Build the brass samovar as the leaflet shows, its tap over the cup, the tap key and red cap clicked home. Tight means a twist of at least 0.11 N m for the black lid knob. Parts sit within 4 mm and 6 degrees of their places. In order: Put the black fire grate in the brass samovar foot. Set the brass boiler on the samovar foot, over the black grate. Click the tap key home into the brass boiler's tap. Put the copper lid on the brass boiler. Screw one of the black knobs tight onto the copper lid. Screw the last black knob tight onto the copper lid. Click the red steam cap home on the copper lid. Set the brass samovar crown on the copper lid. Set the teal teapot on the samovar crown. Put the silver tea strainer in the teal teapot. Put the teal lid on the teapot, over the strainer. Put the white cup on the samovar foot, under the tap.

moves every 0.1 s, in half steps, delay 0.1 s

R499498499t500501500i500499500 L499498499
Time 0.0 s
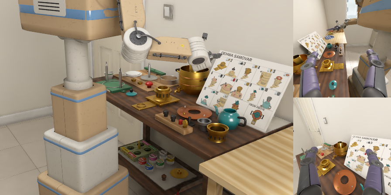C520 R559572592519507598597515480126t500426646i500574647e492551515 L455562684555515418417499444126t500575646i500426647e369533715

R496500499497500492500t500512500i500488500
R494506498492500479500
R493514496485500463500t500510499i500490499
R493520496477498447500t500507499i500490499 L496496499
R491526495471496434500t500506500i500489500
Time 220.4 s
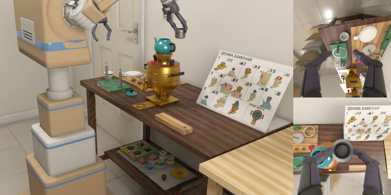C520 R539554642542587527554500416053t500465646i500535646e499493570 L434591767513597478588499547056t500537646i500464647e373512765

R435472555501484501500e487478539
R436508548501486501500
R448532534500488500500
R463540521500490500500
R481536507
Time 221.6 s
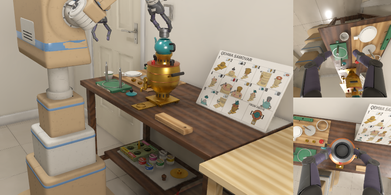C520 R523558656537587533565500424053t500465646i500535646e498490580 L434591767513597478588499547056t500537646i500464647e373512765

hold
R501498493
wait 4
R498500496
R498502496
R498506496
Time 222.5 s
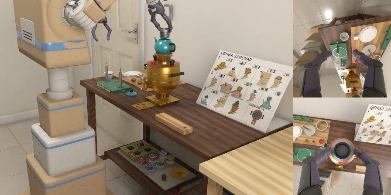C520 R523559656538587533565500424053t500465646i500535646e498490579 L434591767513597478588499547056t500537646i500464647e373512765

R498508496
R498510496
R499510499
R499510499
R499508499
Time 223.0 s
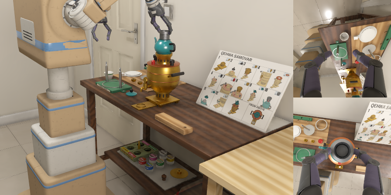C520 R523562656537587533565500424053t500465646i500535646e499492580 L434591767513597478588499547056t500537646i500464647e373512765

R498508496
R498508496
R497510497
R497510497
R499508499
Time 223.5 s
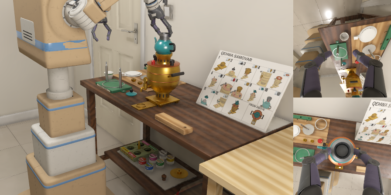C520 R523565655537587533565500424053t500465646i500535646e500493580 L434591767513597478588499547056t500537646i500464647e373512765

R500508497
R500508497
R498508496
R497508497
R497508497
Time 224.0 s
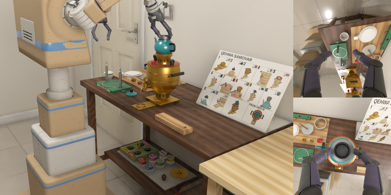C520 R523567655538587533565500424053t500465646i500535646e501494580 L434591767513597478588499547056t500537646i500464647e373512765

R499510499
R499508499
R499498499
hold
R500498497
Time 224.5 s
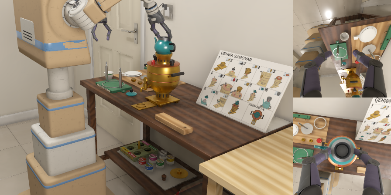C520 R523569656538587533565500424053t500466646i500535646e501495581 L434591767513597478588499547056t500537646i500464647e373512765

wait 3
Rt500520495i500470492
Rt500510498i500485497
R497498497t500499500i500500501
Rt500498500i500502500
Rt500496500i500504500
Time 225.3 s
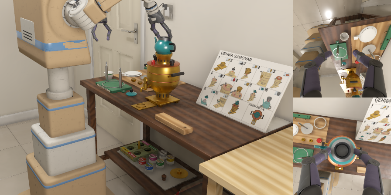C520 R523569655538587533565500424057t500463646i500537647e501495581 L434591767513597478588499547056t500537646i500464647e373512765

Rt500491500i500508500
Ri500508500
Rt500495500i500504500
Rt500499500
R500496497
R498494496
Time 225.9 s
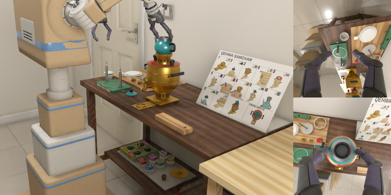C520 R523569655537587533565500424072t500455646i500544647e501495581 L434591767513597478588499547056t500537646i500464647e373512765

R498488496
R496482496
R494474495
R494468492
R494462492
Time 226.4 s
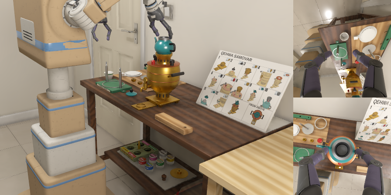C520 R522564655538587533565500424072t500455646i500544647e500493579 L434591767513597478588499547056t500537646i500464647e373512765

R493464493
R494472495
hold
hold
hold
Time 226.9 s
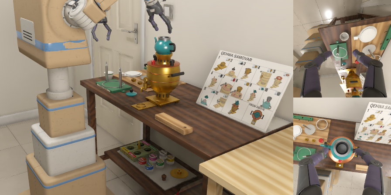C520 R521559654537587533565500424072t500455646i500544647e498491578 L434591767513597478588499547056t500537646i500464647e373512765

R485498505500498500500t500507500i500493500
R467496516500496500500t500512500i500488500
R445496529500494500500t500512500i500488500
R427498537500492500500t500512500i500488500
R412500545499490501500t500503500i500495499
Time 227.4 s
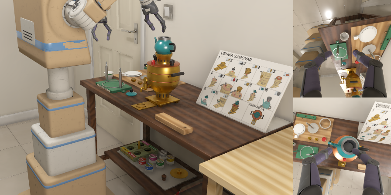C520 R511559660536587534568500427046t500469646i500532647e496488584 L434591767513597478588499547056t500537646i500464647e373512765

R406504548499488501500t500509498i500486497e473478564
R415530545499486501500t500503499i500495499e480492568
R430560537499484501500t500510498i500486497e494514567
R448586526500484503500t500502500i500497500
R464600516500484503500t500498502i500504502
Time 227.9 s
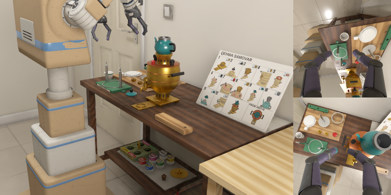C520 R492570671531588537577500436023t500479644i500518644e493488602 L433591767513597478588499547056t500537646i500464647e373512765

R475606510501486501500t500495502
R478610507500484500500
R479608505500484500500
R481608507500484500500e521578543
R481608507500486500500i500501500
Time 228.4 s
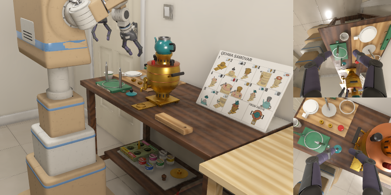C520 R486599675525588540585500447035t500474646i500525647e499506615 L434591767513597478588499547056t500537646i500464647e373512765

R482606508501486501500
R483604507501488501500
R485596505500488500500
R486586504500490500500
R490568505501492499500
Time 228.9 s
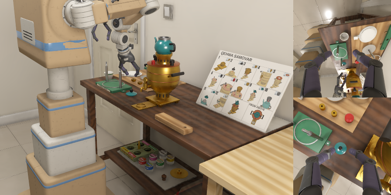C520 R481625677521588542590500456035t500474646i500526647e501528622 L434591767513597478588499547056t500537646i500464647e373512765

R495550503
R499532501501498501500
R500516500
R500502497
hold
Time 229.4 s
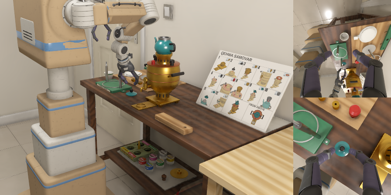C520 R481634678519588543591500458035t500474646i500526647e501536622 L434591767513597478588499547056t500537646i500464647e373512765

hold
hold
R500510500
R501524501
R501532501
R501532501
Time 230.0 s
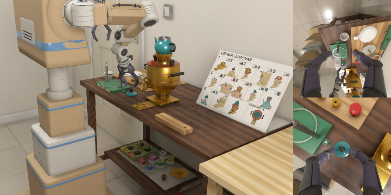C520 R481637679519588543591500458035t500474646i500526647e501538622 L434591767513597478588499547056t500537646i500464647e373512765

R503530503e498534496
R503526503e498536493
R501518501e500526494
R499510499
hold
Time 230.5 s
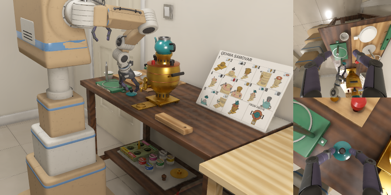C520 R482645680519588543591500458035t500474646i500526647e501546621 L434591767513597478588499547056t500537646i500464647e373512765

R500500497
R500498497
hold
Rt500505500i500494500
hold
Rt500506500i500494500
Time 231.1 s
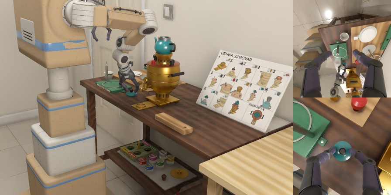C520 R482645680519588543591500458028t500477646i500522647e501546621 L434591767513597478588499547056t500537646i500464647e373512765

Rt500505500i500494500
Rt500505500i500494500
Rt500505500i500494500
Rt500505500i500494500
Rt500501499i500498499
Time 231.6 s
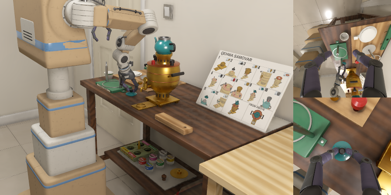C520 R482645680519588543591500458015t500484647i500515647e501546621 L434591767513597478588499547056t500537646i500464647e373512765

Rt500509496i500486494
Rt500516492i500475487
Rt500521490i500469483
hold
hold
R500480497
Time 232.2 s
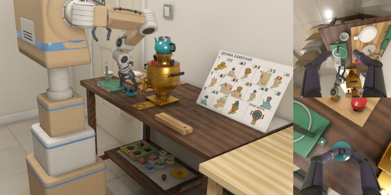C520 R482645680519588543591500458011t500486645i500513646e501546621 L434591767513597478588499547056t500537646i500464647e373512765

R501460496500502500500
R504436496500504500500
R505418494500506500500
R509402492500508500500
R512392489500510500500
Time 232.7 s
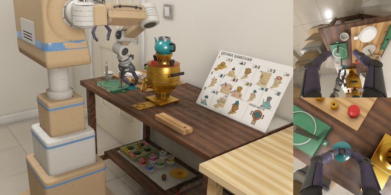C520 R482633680520588543590501456011t500486645i500513646e502538621 L434591767513597478588499547056t500537646i500464647e373512765

R513386488499512499500
R515388489499512499500
R515386489500512500500
R516386488500512500500e488410468
R515384486500514500500
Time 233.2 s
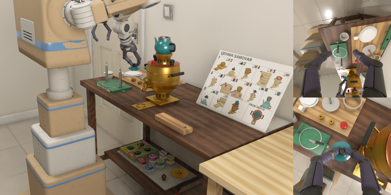C520 R487602677525588541585501447011t500486645i500513646e501511615 L434591767513597478588499547056t500537646i500464647e373512765

R515384486500514500500
R515384489500514500500
R516386488499512501500
R519386488499512501500e465424455
R523390483500512500500e461430454
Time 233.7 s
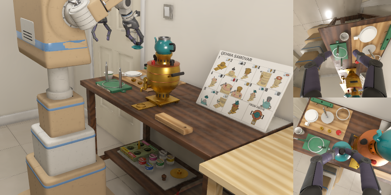C520 R491576674529588538579501438011t500486645i500513646e497496606 L434591767513597478588499547056t500537646i500464647e373512765

R534398477500514500500e472448451
R552410466500514500500e477460445
R574442456500512500500e495480442
R589472448500510500500e514504443
R590492447500510500500e524518452
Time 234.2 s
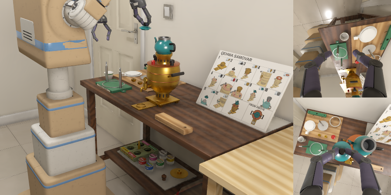C520 R505552666533588534571501429011t500486645i500513646e491483588 L433591767513597478588499547056t500537646i500464647e373512764

R583500448500510497500e523520459
R567510458500508497500e521520470
R549518469
R527524481500504500500
R509524490
